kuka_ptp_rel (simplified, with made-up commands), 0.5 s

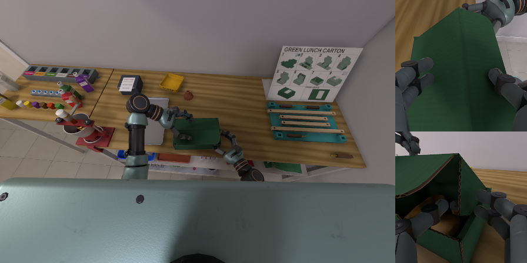R joints -36 -4 108 104 -33 -22, 402 -100 106, 86 51 -10, 50 -86 -4, 34, tips 0 -26 146, 12 26 147, -12 25 147. L joints 5 -4 110 50 -109 17, 413 42 168, -6 -77 -64, -100 6 1, 72, tips 0 45 145, 12 -44 146, -12 -44 146. Torso joints 782. Base. Head 1 63. Camera 116 1 724, 45 1 -89, 2 -100 0

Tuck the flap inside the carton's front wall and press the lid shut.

R: PTP_REL {A1 -5.17, A2 14.45, A3 1.50, A4 22.18, A5 2.84, A6 -10.14}
R: GRIP(36.4)
L: PTP_REL {A1 0.00, A2 -0.06, A3 -0.05, A4 -0.08, A5 0.00, A6 -0.03}
L: GRIP(72.2)
